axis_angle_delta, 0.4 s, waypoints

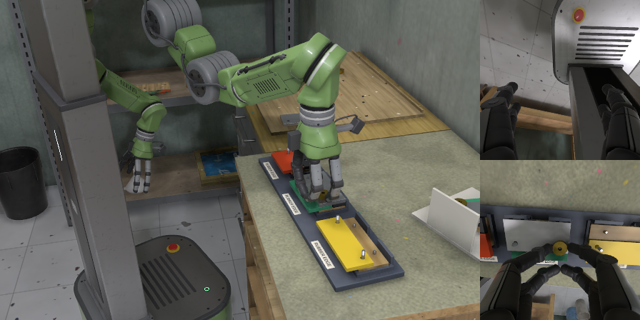R 142 -660 925, 0 0 -100, -22 -98 0, 22, tips 18 -19 147, 18 19 147, -18 8 143, -18 -8 143. L 59 189 552, -42 0 -91, 0 -100 0, 126, tips 18 74 147, 18 -74 147, -18 -74 147, -18 74 147. Base. Camera -379 -1274 1465, 44 74 -50, 84 -53 -5

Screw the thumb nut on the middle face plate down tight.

right position: 0.2 -1.3 0.1; rotation: 0.01 0.00 1.00 45.3; gripper: 2.8; thumb: 0.0 -0.3 0.0; index: 0.0 0.3 -0.1; middle: 0.0 1.2 0.2; ring: 0.0 -1.2 0.2
left position: 0.0 0.0 0.0
base: 0.0 0.0 0.0
